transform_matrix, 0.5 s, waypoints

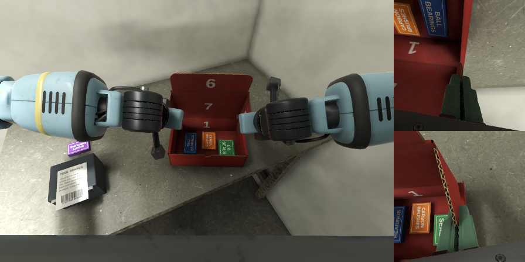R 516 -153 144, 63 6 -77, 12 -99 2, 2. L 526 83 147, 62 -8 -78, 17 98 4, 2. Base. Head 0 52. Camera 169 0 546, 62 0 -79, 0 -100 0
right matrix: 0.767 0.116 0.631 0.516 0.104 -0.993 0.055 -0.153 0.633 0.024 -0.774 0.144; gripper: 0.002
left matrix: -0.769 0.170 0.617 0.526 0.157 0.985 -0.076 0.083 -0.620 0.038 -0.783 0.147; gripper: 0.002
base: 0.000 0.000 0.000
head: 0.001 0.907

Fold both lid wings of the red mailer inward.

right matrix: 0.685 -0.091 0.723 0.508 -0.085 -0.995 -0.046 -0.141 0.724 -0.030 -0.689 0.131; gripper: 0.000
left matrix: -0.678 -0.032 0.734 0.517 -0.037 0.999 0.009 0.070 -0.734 -0.021 -0.679 0.136; gripper: 0.000
head: 0.003 0.905
